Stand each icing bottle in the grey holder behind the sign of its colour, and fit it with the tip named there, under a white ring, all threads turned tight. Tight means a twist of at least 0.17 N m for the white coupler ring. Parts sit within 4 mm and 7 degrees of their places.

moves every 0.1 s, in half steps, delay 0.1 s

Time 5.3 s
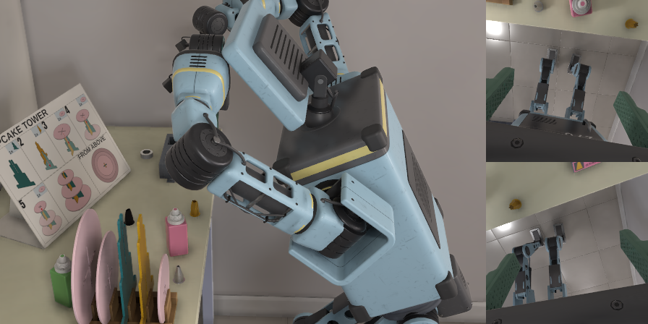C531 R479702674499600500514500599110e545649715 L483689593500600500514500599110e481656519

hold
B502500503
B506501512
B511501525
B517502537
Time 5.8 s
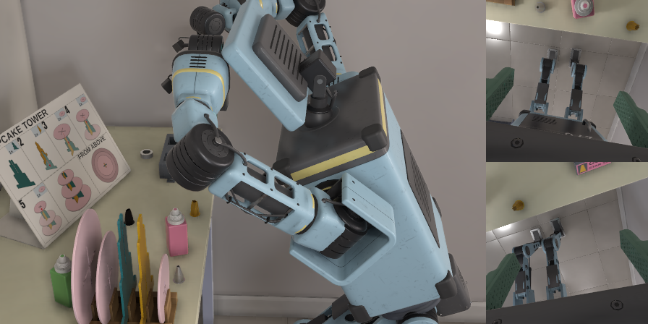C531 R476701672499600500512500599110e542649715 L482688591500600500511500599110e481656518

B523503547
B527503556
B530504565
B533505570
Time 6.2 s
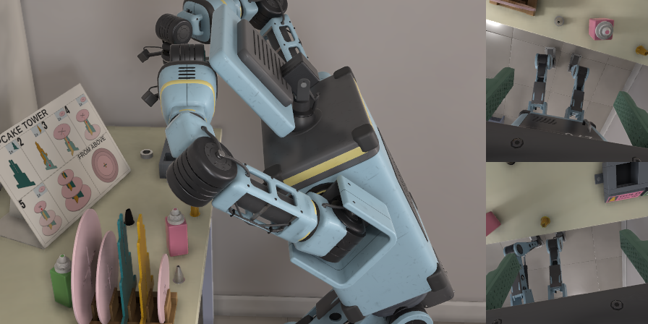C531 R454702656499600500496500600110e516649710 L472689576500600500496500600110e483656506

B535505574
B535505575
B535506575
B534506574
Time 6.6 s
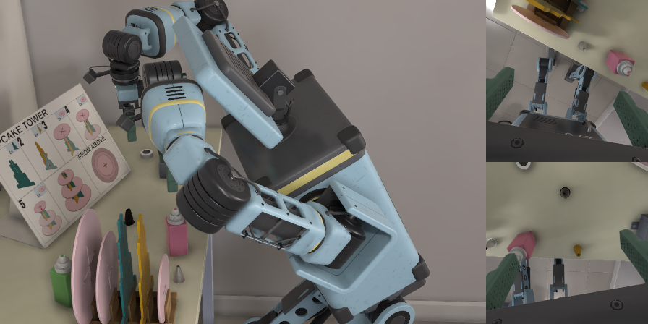C531 R427702626500600500474500596110e476649693 L462689553500600500473500596110e489656487

B532505568
B529504563
B525503554
B520502544
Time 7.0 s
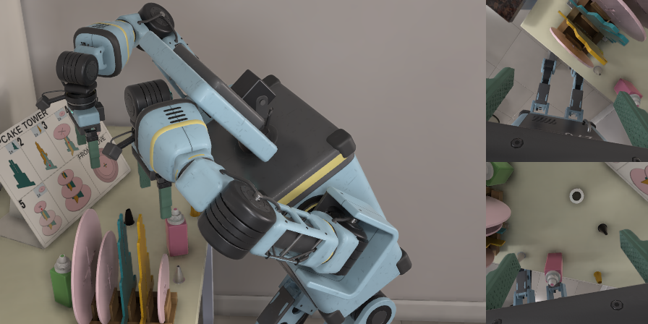C531 R409702594500600500454500589110e443649669 L459689530500600500454500589110e499656471

B516502533
B510501522
B505501510
hold
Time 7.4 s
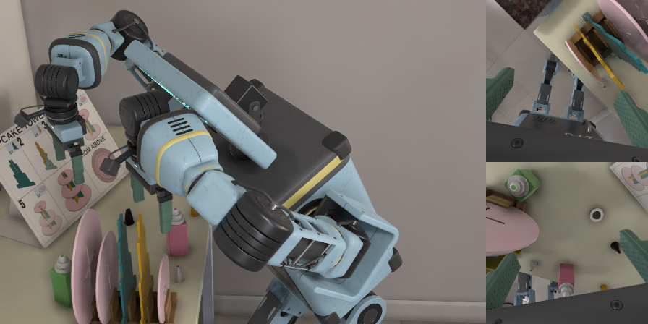C531 R403702579500600500447500585110e428649655 L459689520500600500446500584110e506656464

hold
hold
hold
hold
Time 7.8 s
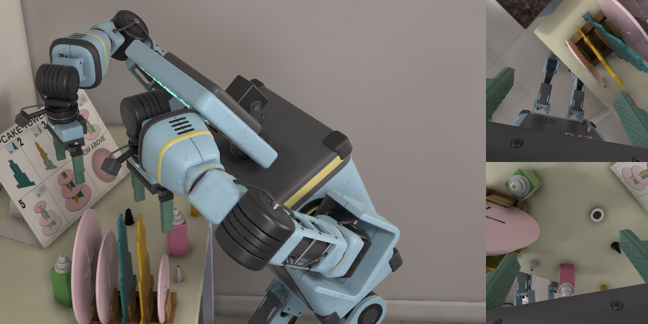C531 R404702580500600499447500585110e427649654 L459689520500600500446500584110e506656463

hold
hold
R499510494502508497460
R494522487504520493500e481508481
R487538475505536489500e466518467
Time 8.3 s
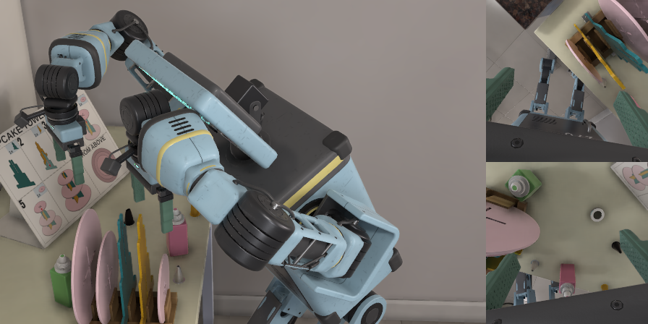C531 R404702580501600500449500586106e427649653 L459689520500600500446500584110e506656463

R484552466505550484500e453530458
R482562458506558480500e445544456
R480566457504562479500e447550460
R481568455502564478500e455552467
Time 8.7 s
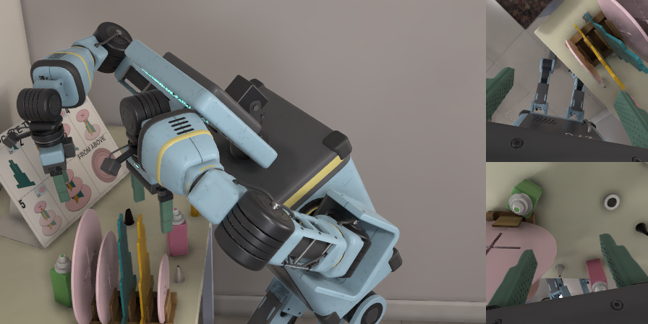C531 R400713572513599502481501598070e417655645 L459689520500600500446500584110e506656463

R482566453498564477500e457558475
R482562453494560480500e466552483
R481558455493556481500e475540487
R487542468494540487500e483534494
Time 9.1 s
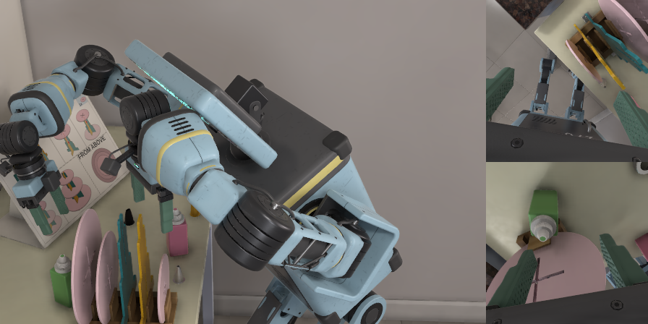C531 R396728562529595491529500596070e408667639 L459689520500600500446500584110e506656463

R491526480495526492500e487530501
R496512491498512496500e492520505
R499502497
hold
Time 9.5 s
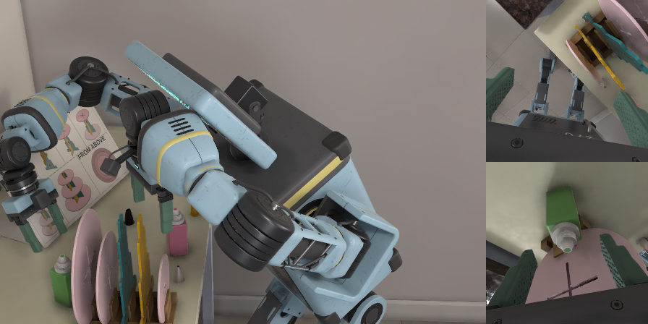C531 R394734557533593482549500587070e405673638 L459689520500600500446500584110e506656463

R500500500
hold
R502508497
R506518494
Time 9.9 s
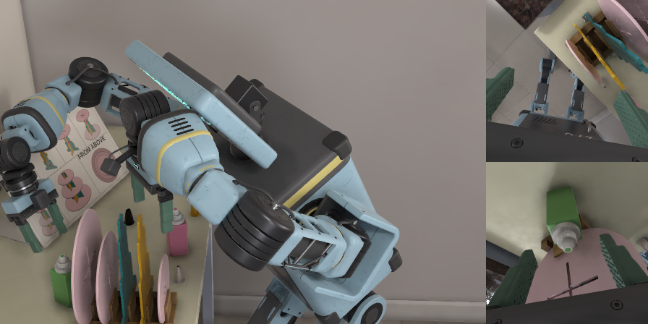C531 R394734557533593482549500587070e405673638 L459689520500600500446500584110e506656463

R513534491500498500500
R516548486499498502500
R517554487
R519556488
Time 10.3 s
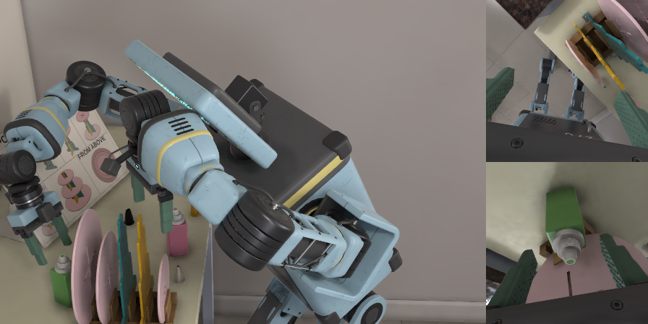C531 R397743554533593482548500588070e404675636 L459689520500600500446500584110e506656463

R519554488500500500500
R518550490
R511536493
R509524496
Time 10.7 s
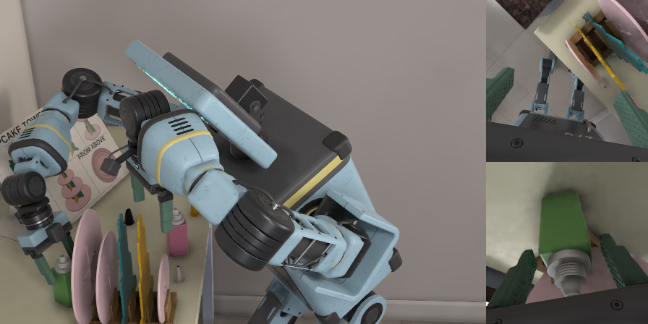C531 R401754552533593482548500588070e402678633 L459689520500600500446500584110e506656463

R506512499
hold
hold
R498500499500500500476
hold
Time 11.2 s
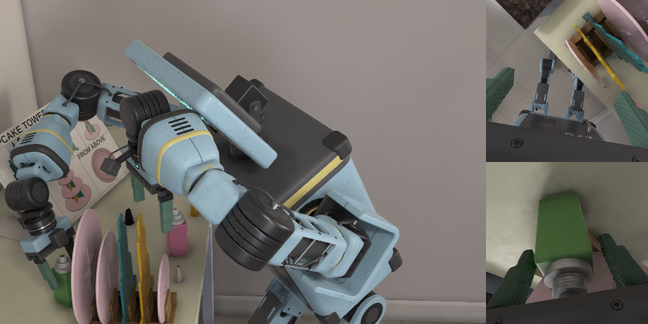C531 R402757552533593482548500588070e402679633 L459689520500600500446500584110e506656463

hold
hold
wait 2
R500488500
R501476506
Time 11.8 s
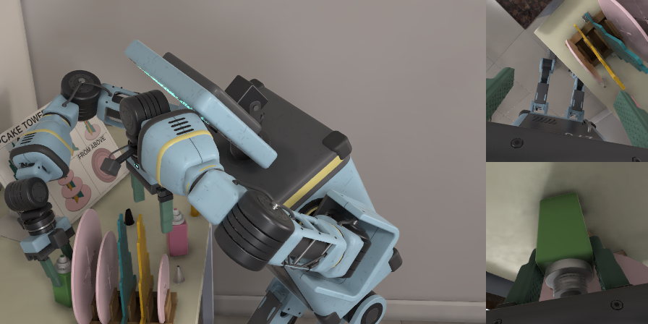C531 R402757552533593482548500588048e402680632 L459689520500600500446500584110e506656463

R499464528
R498460556
R499464580e519502583
R500472594
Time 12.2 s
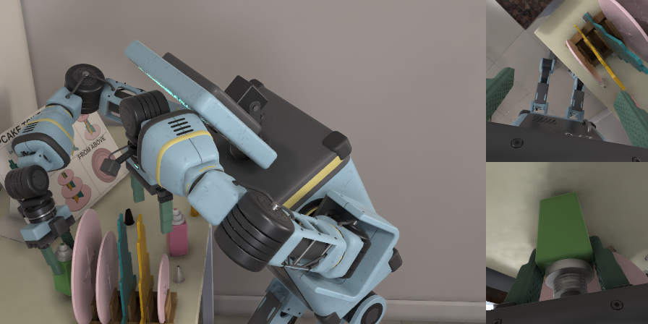C531 R402750558532593482548500588048e404677639 L459689520500600500446500584110e506656463

R498476600
R498478600
R499476599
R498476600
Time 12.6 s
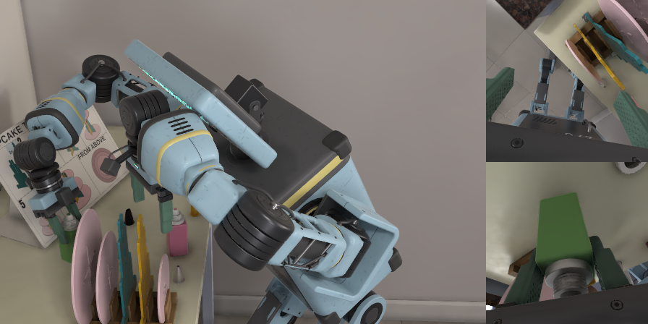C531 R401745579532593482548501588048e411680661 L459689520500600500446500584110e506656463

R498476600
R496478599
R496478599
R499478599
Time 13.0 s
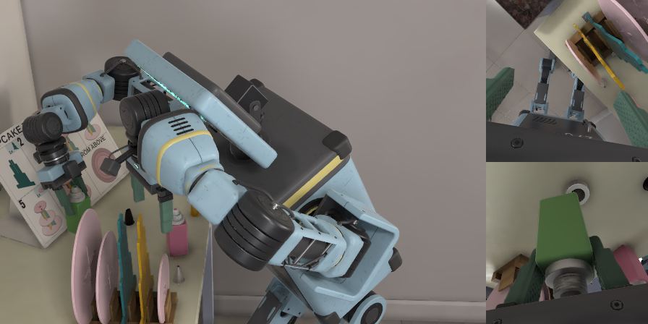C531 R400740602532593482548501587048e421689679 L459689520500600500446500584110e506656463

R499476599
R497476598
R496478592
R496480581
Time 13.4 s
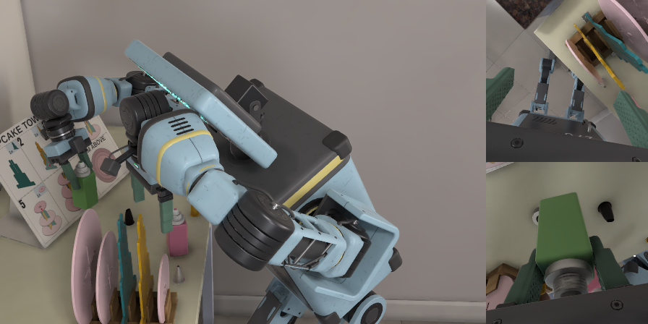C531 R400735623532593482549500587048e431704690 L459689520500600500446500584110e506656463

R498486560e520518513
R498490537e514494511
R499494516e509490508
hold
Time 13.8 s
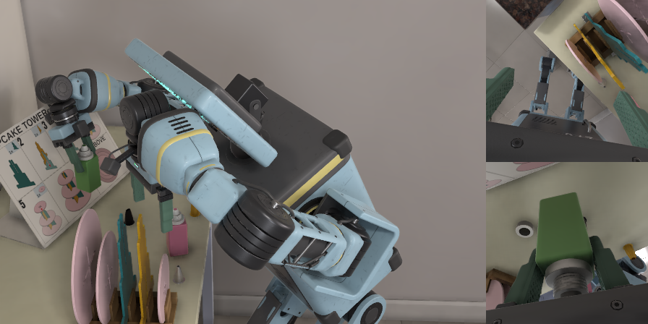C531 R399733637532593482549500587048e437710693 L459689520500600500446500584110e506656463

hold
hold
B499500500
B494504500
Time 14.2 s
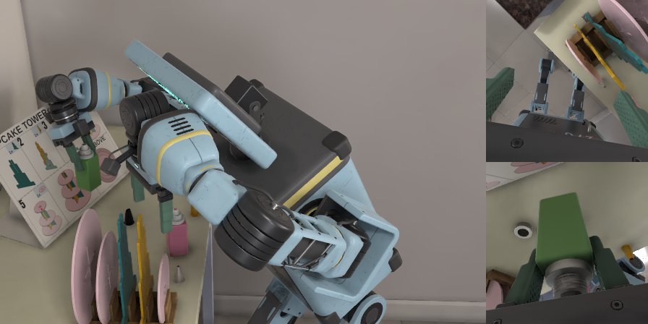C531 R399733637532593482548500588048e437710694 L459689520500600500446500584110e506656463

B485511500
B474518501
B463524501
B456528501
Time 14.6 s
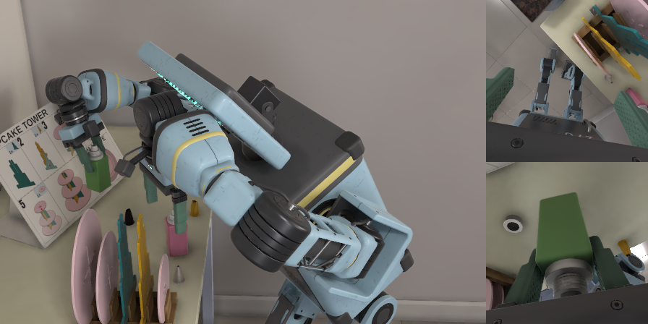C531 R409733637533593482548500588048e444710693 L468689520501600500446500584110e513656463

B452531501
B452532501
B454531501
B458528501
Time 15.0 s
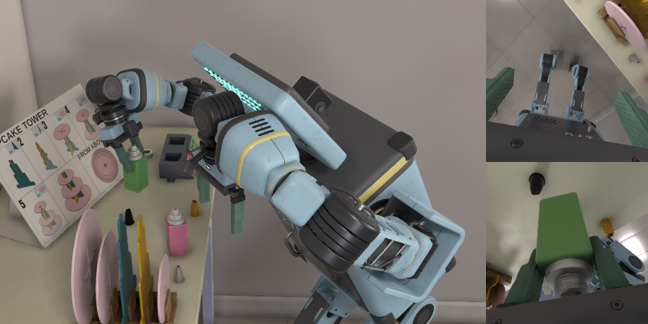C531 R434733636532593482548500588048e468710693 L495689519500600500446500584110e538656463

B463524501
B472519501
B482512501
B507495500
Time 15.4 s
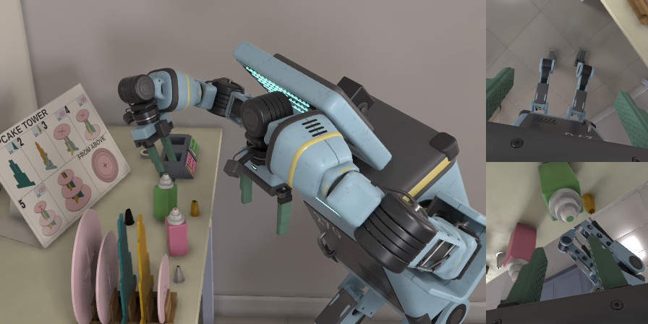C531 R453732635532593482548500588046e488709692 L514688519500600500446500584110e558656462

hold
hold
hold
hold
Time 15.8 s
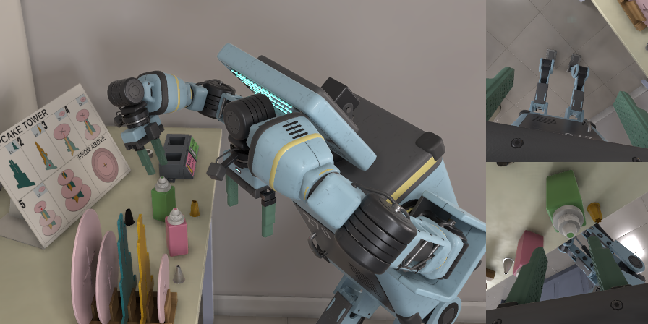C531 R446734636533593482548500588046e485710692 L506690519501600500446501584110e555656462

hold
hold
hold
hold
